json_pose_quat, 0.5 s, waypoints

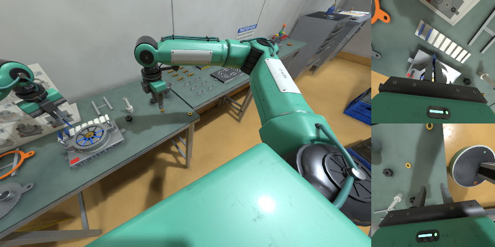R 547 -131 161, 0 0 -100, -99 -14 0, 38. L 675 253 128, 1 0 -100, 49 -87 0, 5. Base. Camera 124 -36 522, 56 -31 -77, -48 -88 0
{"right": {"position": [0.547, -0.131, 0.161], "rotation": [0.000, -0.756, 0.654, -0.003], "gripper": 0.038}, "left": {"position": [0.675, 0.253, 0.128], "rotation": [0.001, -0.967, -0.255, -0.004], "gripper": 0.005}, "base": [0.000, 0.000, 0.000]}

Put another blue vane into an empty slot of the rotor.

{"right": {"position": [0.547, -0.130, 0.161]}, "left": {"position": [0.619, 0.221, 0.131], "rotation": [0.002, -0.910, -0.414, 0.000], "gripper": 0.000}}
